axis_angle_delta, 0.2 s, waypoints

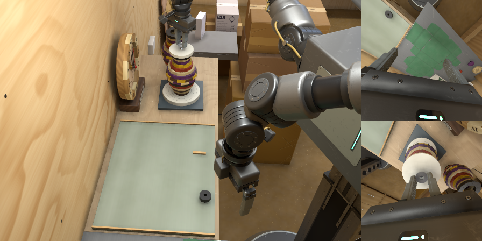R 270 -710 284, 0 0 -100, 43 -90 0, 27. L 454 59 395, 0 0 -100, 0 100 0, 110. Base. Camera 741 461 1091, -26 -66 -70, -93 37 0

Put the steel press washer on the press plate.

right position: -0.1 0.0 -0.2; rotation: -0.75 -0.53 -0.39 0.2; gripper: 1.1
left position: 0.0 0.0 0.0
base: 0.0 0.0 0.0
